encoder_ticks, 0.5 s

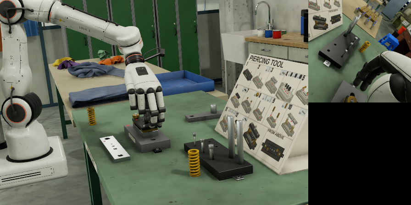R joints 20 -2 117 -60 68 71, 472 -276 92, 0 1 -100, 1 -100 -1, 42, tips 12 33 176, 34 96 178, 9 96 178, -14 57 94, -30 56 84. Torso joints 397. Base. Camera 129 -1501 469, 27 93 -24, 95 -30 -9
2280,2028,3378,1367,2822,2854,42,12,33,176,34,96,178,9,96,178,-14,57,94,-30,56,84,397,0,0,2048

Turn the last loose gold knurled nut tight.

2258,2001,3408,1380,2757,2819,35,23,38,177,34,96,178,8,96,178,-14,57,94,-30,56,85,397,0,0,2048
